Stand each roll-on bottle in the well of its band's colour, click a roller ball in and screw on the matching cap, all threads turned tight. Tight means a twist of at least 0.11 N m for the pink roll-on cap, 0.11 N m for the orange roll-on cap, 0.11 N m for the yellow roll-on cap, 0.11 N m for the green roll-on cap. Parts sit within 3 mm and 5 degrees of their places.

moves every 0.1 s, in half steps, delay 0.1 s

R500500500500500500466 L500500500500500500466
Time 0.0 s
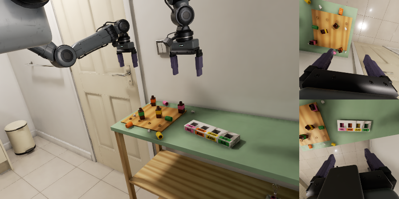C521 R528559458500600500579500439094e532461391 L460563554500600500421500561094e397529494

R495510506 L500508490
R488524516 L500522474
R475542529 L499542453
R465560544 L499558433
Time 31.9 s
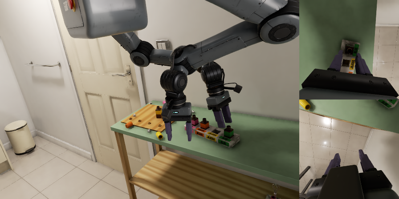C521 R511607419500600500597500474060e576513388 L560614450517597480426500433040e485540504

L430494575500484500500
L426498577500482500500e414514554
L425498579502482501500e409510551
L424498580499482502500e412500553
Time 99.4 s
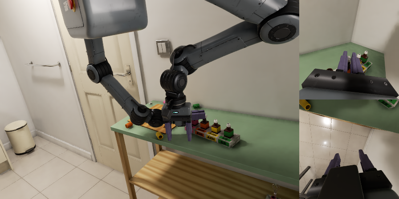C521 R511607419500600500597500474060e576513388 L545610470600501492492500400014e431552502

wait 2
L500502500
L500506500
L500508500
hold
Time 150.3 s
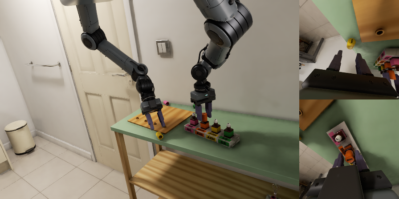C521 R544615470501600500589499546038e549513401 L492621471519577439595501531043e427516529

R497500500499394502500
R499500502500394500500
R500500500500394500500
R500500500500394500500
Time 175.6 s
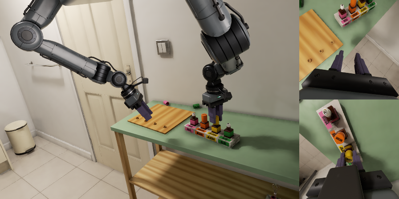C521 R554615458500600500593500536024e540521385 L484605471550586496491500400036e390502449

R500500500500606500500
R500502500500606500500
R500502500500606500500
R500500500500606500500
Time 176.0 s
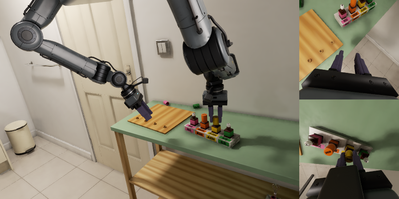C521 R554615458500600500590500456024e528526383 L484605471550586496491500400036e390502449

R500500500498606499500
R500500500498606499500
R500500500500606500500
R500502500500604500500
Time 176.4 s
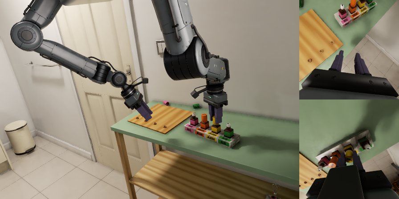C521 R554615458500600500529500404024e517528384 L484605471550586496492500400036e390502449

R500502500498604499500
R500500500498606499500
R500500500500606500500e473500515
R500502500500606500500
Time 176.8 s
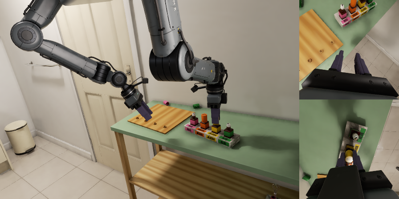C521 R554615458500600500450500413024e508529387 L484605471550586496492500400036e390502449

R500502500500588500500
R500500500498556499500
R500500500498530499514
hold
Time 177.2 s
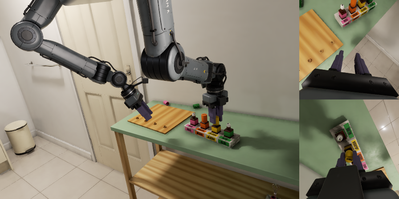C521 R554615458500600500407500463024e503529391 L484605471550586496492500400036e390502449

hold
hold
hold
R500500500
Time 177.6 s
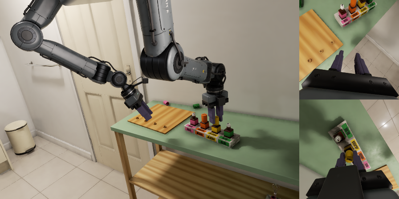C521 R554615458500600500406500465033e503529391 L484605471550586496492500400036e390502449

hold
hold
R500500500500486500500
R500500500500468500500
R502500501500438500500
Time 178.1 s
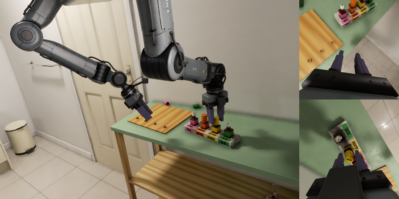C521 R554615458500600500408500461038e504529390 L484605471550586496492500400036e390502449

R500500500500408500500
R500500500502396501500
R500500500502394501500
R502500501500394500500
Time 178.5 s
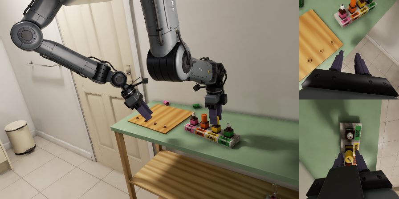C521 R554615458500600500448500415038e508529386 L484605471550586496491500400036e390502449

R500500500500396500500e543496488
R500500500499394502500
R501500498499394502500
R500500500502396501500
